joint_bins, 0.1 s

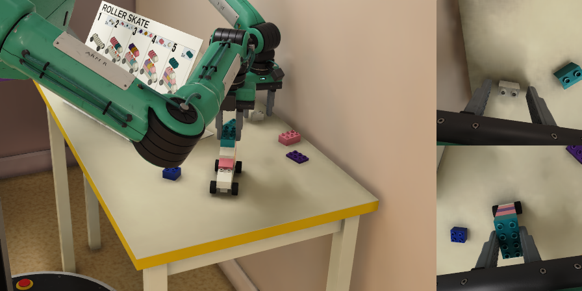R joints 60 8 -81 93 59 -95 -8, 496 78 106, 2 0 -100, 100 -1 2, 30. L joints 72 57 -104 93 -102 62 -30, 550 386 23, -1 1 -100, -94 -34 1, 54. Torso joints 688. Base. Camera 585 -1294 799, -7 88 -47, 100 10 3

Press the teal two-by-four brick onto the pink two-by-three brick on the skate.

128 128 128 128 128 128 128 48 128 128 128 128 128 128 128 126 128 128 128 128
